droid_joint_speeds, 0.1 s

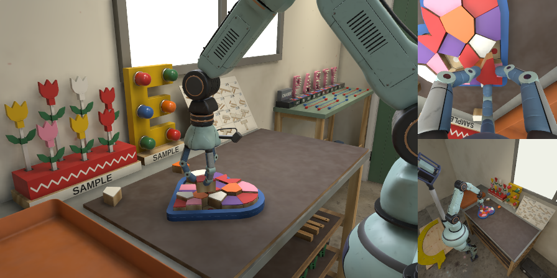R joints -11 26 109 -2 39 -82, 458 93 113, 1 0 -100, -9 100 0, 31, tips 0 -22 146, 20 12 146, -21 13 146. Torso joints 308. Base. Camera -70 700 481, 61 -73 -31, -77 -64 -2

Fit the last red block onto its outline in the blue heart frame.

[-0.09, -0.02, 0.21, -0.14, -0.21, 0.52, 0.89, 0.000, 0.000, 0.000, 0.000, 0.000, 0.000, 0.000, 0.000, 0.000, 0.000, 0.000, 0.000, 0.00]
